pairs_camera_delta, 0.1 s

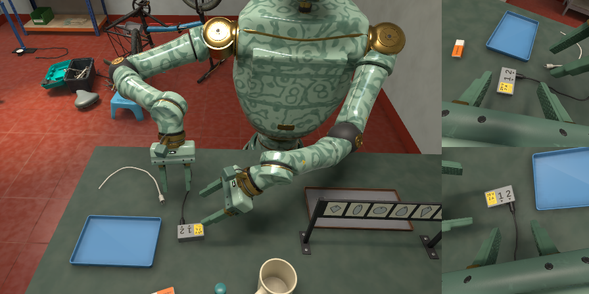R -118 106 810, 4 94 33, -100 6 -6, 50. L -38 151 758, -78 49 39, -10 -70 71, 75. Camera 751, -1 -71 -70

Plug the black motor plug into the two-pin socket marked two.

done
